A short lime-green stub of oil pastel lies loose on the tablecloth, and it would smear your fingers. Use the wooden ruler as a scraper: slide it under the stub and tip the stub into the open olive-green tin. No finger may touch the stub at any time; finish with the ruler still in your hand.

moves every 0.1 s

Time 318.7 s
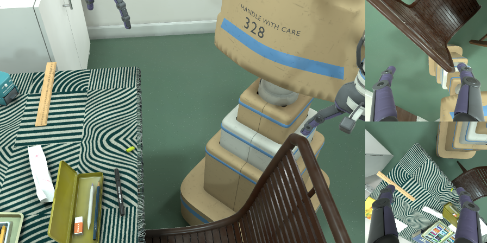C548 R450634473500600500577500436126t500426646i500574647e466563524 L573634356500600500424500564126t500575646i500426647e628558368

R501499501 L501499501
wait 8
R501499500t500501500i500499500
R497502500499498500500t500512500i500488500
R492507500498496500500
R483515500496493500500t500510499i500490499 L501499500
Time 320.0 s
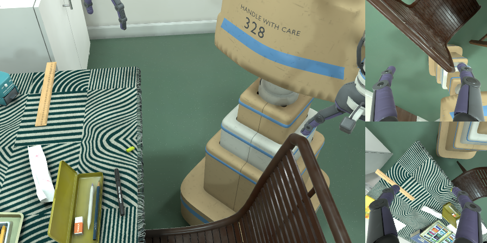C548 R447636472501600499579499439109t500437646i500562647e465564525 L573634356500600500424500564126t500575646i500426647e628558368

R474523499494490500500t500507499i500490499
R467529499492487500500t500506500i500489500
R463532499491486501500t500505500i500488500
R462534500491485502500t500506500i500488498
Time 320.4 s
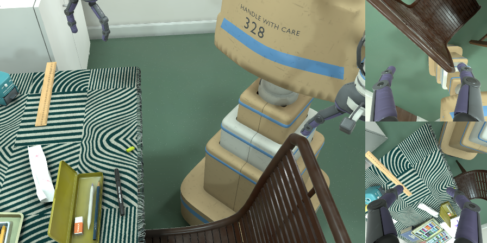C548 R433649471502599488589492455088t500445646i500549647e458574527 L573634356500600500424500564126t500575646i500426647e628559368

R463533499491485502500t500507500i500488494e481536504
R462533499491485503500t500508500i500487488e482538501
R461534499490485504500t500508499i500487486e484536498
R461534499490485504500t500508496i500496493e487532494
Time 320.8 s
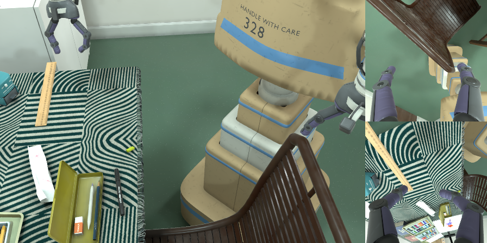C548 R417663470504597476597490476061t500455645i500532633e451589528 L573634356500600500424500564126t500575646i500426647e628559367

R462533499491486504500t500508492i500497495e488529489
R461534498490486505500t500509489e488529482
R461533498490486505500t500511491i500500499e489525476
R462534498490486506500t500509498i500492497e490527469
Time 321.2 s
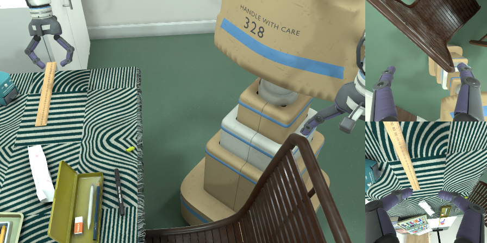C548 R401678470506593464600493497047t500468634i500531631e446600521 L573634356500600500424500564126t500575646i500426647e628558368

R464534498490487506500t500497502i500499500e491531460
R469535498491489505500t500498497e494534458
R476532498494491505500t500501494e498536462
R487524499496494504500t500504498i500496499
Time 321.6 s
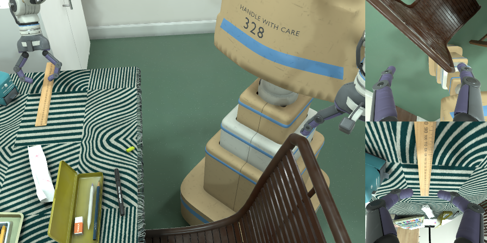C548 R389692469507590456599499513045t500468631i500529630e443612505 L573634356500600500424500564126t500575646i500426647e628559368

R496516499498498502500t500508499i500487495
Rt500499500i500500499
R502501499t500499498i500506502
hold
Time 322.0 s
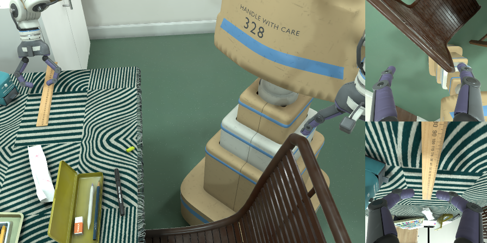C548 R388695469506589455599500514040t500470631i500526629e444617503 L573634356500600500424500564126t500575646i500426647e628558368

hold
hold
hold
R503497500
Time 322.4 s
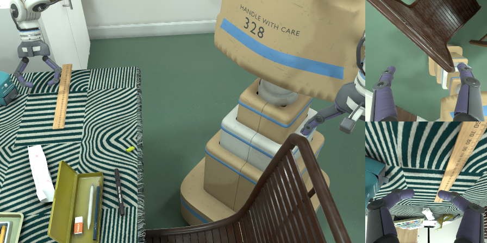C548 R388695469506589455599500513044t500470630i500530631e444617503 L573634356500600500424500564126t500575646i500426647e628559368

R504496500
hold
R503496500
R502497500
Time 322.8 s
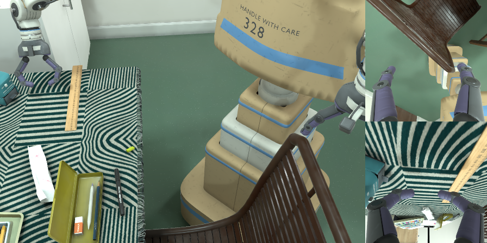C548 R388695469506589455599500513044t500470630i500530631e444616504 L573634356500600500424500564126t500575646i500426647e628558368

hold
R503499500
R508499499
R516499498
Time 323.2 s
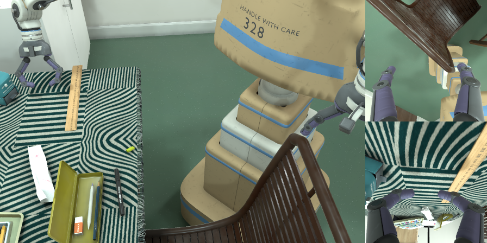C548 R390695468506589455599500513044t500470630i500530631e443616505 L573634356500600500424500564126t500575646i500426647e628559368

R529498495
R540497493
R544496492500500500500
R543497491
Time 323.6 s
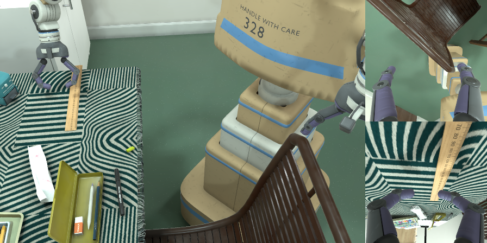C548 R405695465505589455599501513044t500470630i500530631e445613524 L573634356500600500424500564126t500575646i500426647e628559368

R534499492
R523500495500500499500
R511500498
hold
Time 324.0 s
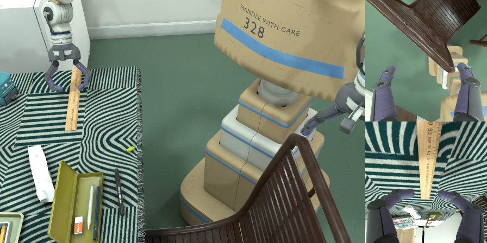C548 R412695464505589455599500512044t500470630i500530631e447613531 L573634356500600500424500564126t500575646i500426647e628559368

hold
hold
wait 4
R501504501
R501510502
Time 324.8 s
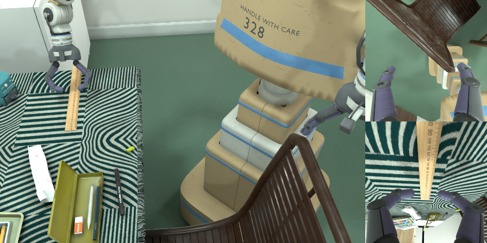C548 R412697464506589455599500513044t500470630i500530631e447614530 L573634356500600500424500564126t500575646i500426647e628558368

R502518503
R502521503
R502518503
R501512501
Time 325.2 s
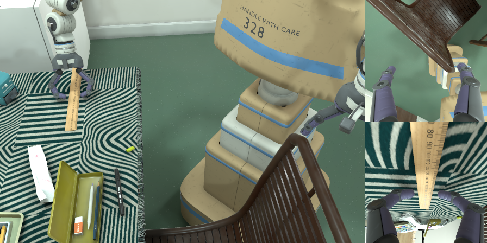C548 R413705465506589455599499513044t500470630i500530631e447616529 L573634356500600500424500564126t500575646i500426647e628559368

R501508500
R501506500
hold
R501503501t500507501i500496501
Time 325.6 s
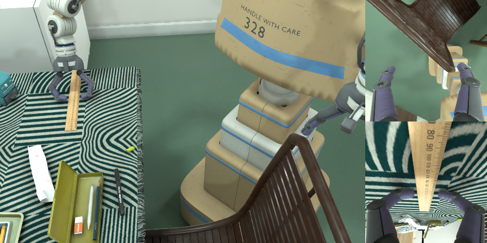C548 R413706465506589455599500513044t500470629i500530630e447617528 L573634356500600500424500564126t500575646i500426647e628558368

hold
hold
Ri500496501
R502503501i500496501
Ri500496501
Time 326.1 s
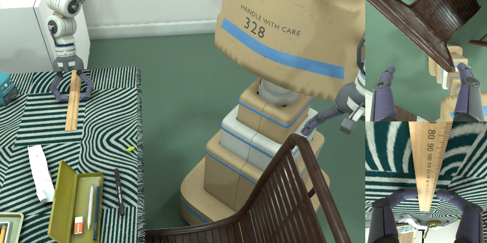C548 R413706465506589455599500513032t500477629i500525629e447618528 L573634356500600500424500564126t500575646i500426647e627559367

Rt500496501i500496501
Ri500496501
Ri500496501
Rt500499501i500500501
Rt500506499i500491497
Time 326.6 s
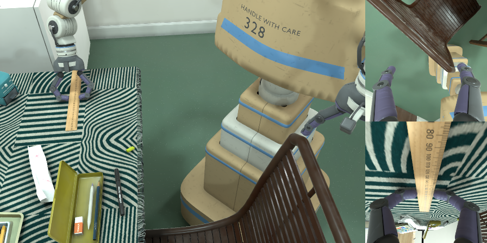C548 R413707465506589455599500513030t500475628i500521629e447618529 L573634356500600500424500564126t500575646i500426647e627559367

Rt500513496i500482492
Rt500517493i500476487
Rt500516493
Rt500517492i500475486
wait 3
R502496501
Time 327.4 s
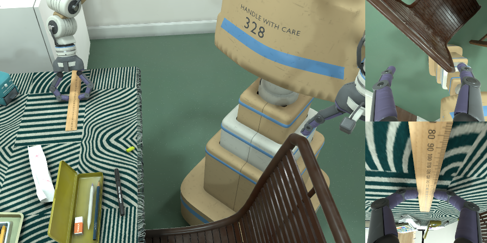C548 R413706465506589455599500513028t500477629i500522629e447618529 L573634356500600500424500564126t500575646i500426647e627559368

R504489499
R511480494499497500500
R521476489500493500500t500513493i500479489
R535483482500489500500t500510495i500485493
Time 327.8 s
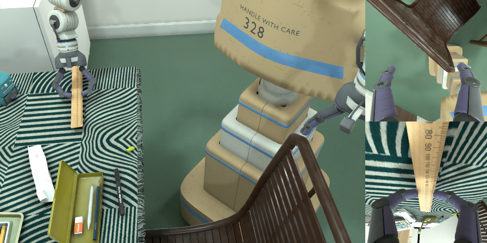C548 R418700462508589456598500519028t500477630i500521630e448615531 L573634356500600500424500564126t500575646i500426647e628559368

R546492476500486500500t500509495i500487494
R551498474500484500500t500508495i500489495
R552499474500483500500
R552499474500483499500t500508496e494497480
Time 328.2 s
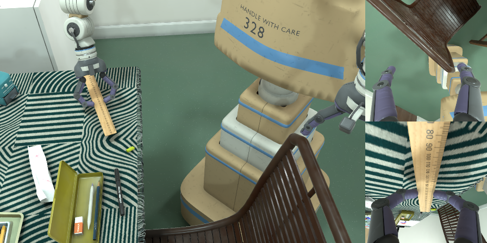C548 R439699451518589459592501540028t500477630i500521630e447615528 L573634356500600500424500564126t500575646i500426647e628558368

R550500475500484499500
R542505478500487500500
R533512484500490500500
R518514492
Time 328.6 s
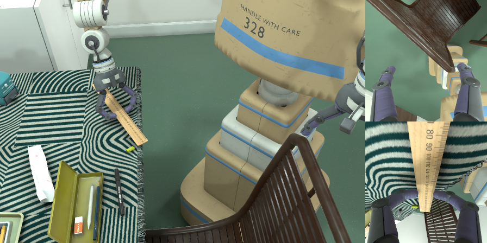C548 R454702444524589462584500554028t500477630i500521630e445616520 L573634356500600500424500564126t500575646i500426647e628558368

R507513497499498500500
R501508500
hold
R501498501500500500500
R501498501
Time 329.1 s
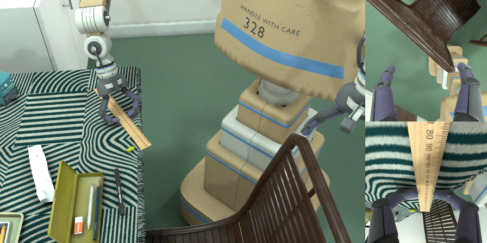C548 R455706443525589462583500556028t500477630i500521630e444618518 L573634356500600500424500564126t500575646i500426647e628558368

R500498500
R497499497
R494498495
R491498493
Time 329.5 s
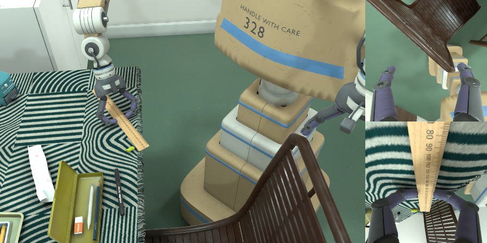C548 R453706441525589462583500556028t500477630i500521630e444618517 L573634356500600500424500564126t500575646i500426647e628558368

R490498491
R492498492500502500500
R495498494500505500500
R498499496500509500500
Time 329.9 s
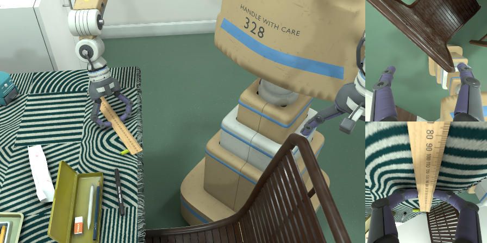C548 R450706438524589461585500552028t500477630i500521630e444618514 L573634356500600500424500564126t500575646i500426647e628558368

R500499496500513500500
R498498495500515501500
R496498494500515501500
R492498494500513500500
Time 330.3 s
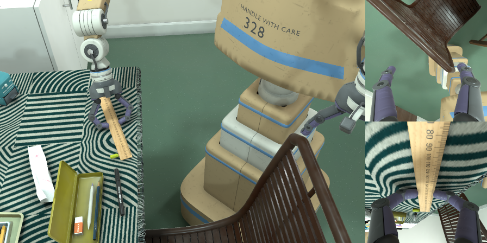C548 R448706436515589458594500534028t500477630i500521630e444619515 L573634356500600500424500564126t500575646i500426647e628558368

R488498493499511500500
R483498493499508500500
R481499494500505500500
R484499496
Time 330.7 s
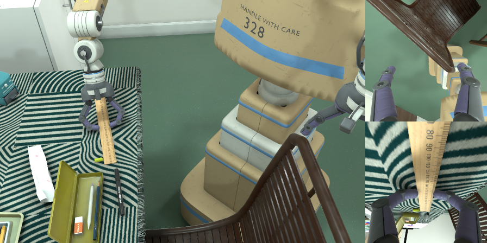C548 R441706433511589456597500524028t500477630i500521630e444619513 L573634356500600500424500564126t500575646i500426647e628558368

R488498498
R495498503
R502498509500501501500
R505498518500503501500
